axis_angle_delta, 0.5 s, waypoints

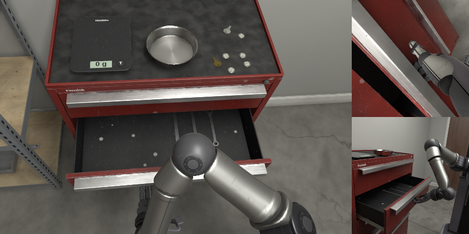R 374 -356 783, 0 -97 25, 0 -25 -97, 0, tips 54 81 67, 20 66 88, 4 71 93, -11 65 89. Camera 380 -87 1630, -11 -48 -87, -99 10 7

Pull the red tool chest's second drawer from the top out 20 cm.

position: 0.0 2.9 -1.7; rotation: 0.87 -0.49 0.09 0.1; thumb: 0.0 0.0 0.0; index: 0.0 0.1 0.0; middle: 0.0 0.0 0.0; ring: -0.1 0.1 0.0
